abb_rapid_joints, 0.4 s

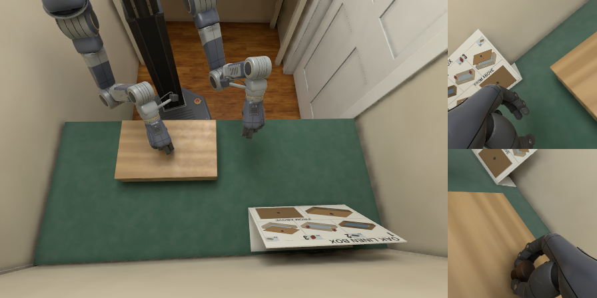R joints 6 24 -38 110 -6 -91 23, 487 -63 900, 10 -6 -99, 99 13 9, 18, tips 15 29 124, 24 62 125, 7 63 126, -10 43 56, -22 42 51. L joints 10 43 5 98 16 -108 -22, 539 247 983, -1 0 -100, -96 29 0, 30, tips 15 -24 124, 24 -69 126, 6 -69 125, -10 -40 66, -21 -39 59. Torso joints 560. Base. Camera 831 24 1735, -30 15 -94, 32 95 5
T_ROB_R: MoveAbsJ [6.4,24.0,-38.1,109.5,-5.9,-91.3,23.2], vmax, fine, tool0;
T_ROB_R: g_MoveTo 18.2;
T_ROB_R: Set_thumb [14.9,29.4,124.2];
T_ROB_R: Set_index [24.1,62.3,125.4];
T_ROB_R: Set_middle [6.6,63.0,125.6];
T_ROB_R: Set_ring [-10.1,43.2,55.9];
T_ROB_R: Set_little [-21.6,41.6,51.0];
T_ROB_L: MoveAbsJ [10.0,42.8,4.5,98.0,15.7,-107.7,-21.7], vmax, fine, tool0;
T_ROB_L: g_MoveTo 30.3;
T_ROB_L: Set_thumb [15.0,-24.0,124.4];
T_ROB_L: Set_index [23.7,-69.3,125.8];
T_ROB_L: Set_middle [6.2,-69.4,125.5];
T_ROB_L: Set_ring [-9.6,-40.1,65.9];
T_ROB_L: Set_little [-21.5,-39.1,59.5];
Set_torso [560.0];
Set_base [0.0,0.0,0.0];

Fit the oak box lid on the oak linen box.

T_ROB_R: MoveAbsJ [6.0,25.5,-37.7,109.9,-5.2,-93.1,23.3], vmax, fine, tool0;
T_ROB_R: g_MoveTo 59.3;
T_ROB_R: Set_thumb [14.8,4.6,123.9];
T_ROB_R: Set_index [23.8,80.5,125.4];
T_ROB_R: Set_middle [6.4,80.1,125.6];
T_ROB_R: Set_ring [-10.0,40.7,63.5];
T_ROB_R: Set_little [-20.7,39.6,57.5];
T_ROB_L: MoveAbsJ [10.0,42.8,4.5,98.1,15.8,-107.7,-21.7], vmax, fine, tool0;
T_ROB_L: g_MoveTo 30.6;
T_ROB_L: Set_thumb [15.3,-24.0,124.0];
T_ROB_L: Set_index [23.6,-69.6,126.2];
T_ROB_L: Set_middle [5.9,-69.3,125.2];
T_ROB_L: Set_ring [-9.7,-40.5,65.6];
T_ROB_L: Set_little [-21.0,-39.1,59.2];
Set_base [0.0,0.2,0.0];
